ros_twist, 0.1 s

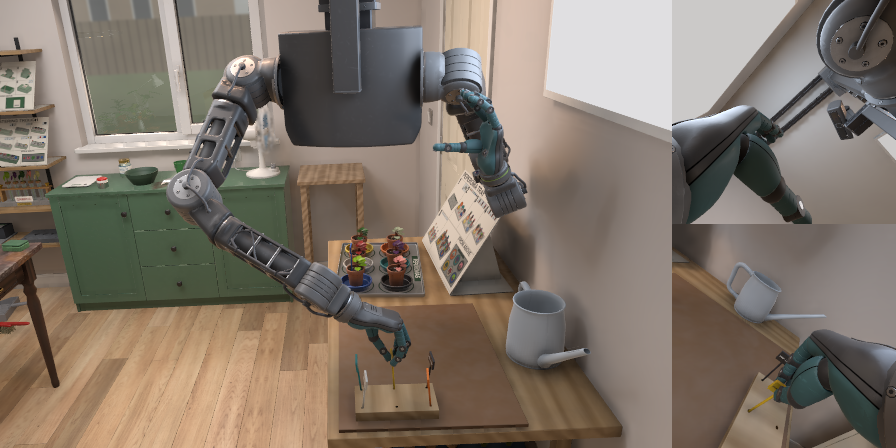R 385 107 1029, -2 20 -98, -14 97 20, 0, tips 15 41 125, 21 55 126, 4 56 125, -13 49 122. L 234 227 1481, 34 -84 42, -1 -45 -89, 96, tips 15 12 123, 21 -106 124, 4 -106 125, -13 -107 122. Base. Camera 1347 162 1688, -92 -15 -36, -14 99 -4

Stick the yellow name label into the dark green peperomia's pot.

right_twist: {linear: {x: -0.096, y: -0.021, z: 0.124}, angular: {x: 0.00, y: 0.00, z: 0.00}}
right_gripper: {position: 0.000}
right_thumb: {thumb_x: 0.000, thumb_y: 0.000, thumb_z: 0.000}
right_index: {index_x: 0.000, index_y: 0.000, index_z: 0.000}
right_middle: {middle_x: 0.000, middle_y: 0.000, middle_z: 0.000}
right_ring: {ring_x: 0.000, ring_y: 0.000, ring_z: 0.000}
left_twist: {linear: {x: 0.000, y: 0.000, z: 0.000}, angular: {x: 0.00, y: 0.00, z: 0.00}}
left_gripper: {position: 0.096}
left_thumb: {thumb_x: 0.000, thumb_y: 0.000, thumb_z: 0.000}
left_index: {index_x: 0.000, index_y: 0.000, index_z: 0.000}
left_middle: {middle_x: 0.000, middle_y: 0.000, middle_z: 0.000}
left_ring: {ring_x: 0.000, ring_y: 0.000, ring_z: 0.000}
cmd_vel: {linear: {x: 0.000, y: 0.000}, angular: {z: 0.00}}
